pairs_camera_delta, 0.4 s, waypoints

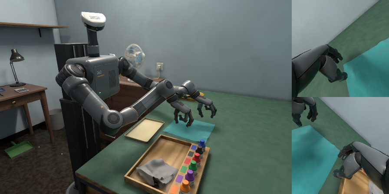R 205 142 949, 1 95 32, 88 15 -46, 46, tips 17 15 124, 26 78 124, 6 78 124, -13 40 67. L 394 118 1095, 19 96 22, -86 5 51, 45, tips 17 -16 123, 26 -78 125, 6 -77 125, -13 -40 67. Base. Camera 536, 0 -95 -33

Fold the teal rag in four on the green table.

R: position x=+0 y=+0 z=+0 rotation rx=-0.1 ry=+0.0 rz=-0.1 thumb thumb_x=+0 thumb_y=+0 thumb_z=+0 index index_x=+0 index_y=+0 index_z=+0 middle middle_x=+0 middle_y=+0 middle_z=+0 ring ring_x=+0 ring_y=+0 ring_z=+0 | L: position x=-72 y=-43 z=+51 rotation rx=+5.7 ry=-3.1 rz=+10.0 grip=+1 thumb thumb_x=+0 thumb_y=+1 thumb_z=+0 index index_x=+0 index_y=+0 index_z=+0 middle middle_x=+0 middle_y=-1 middle_z=+0 ring ring_x=+0 ring_y=+0 ring_z=+0
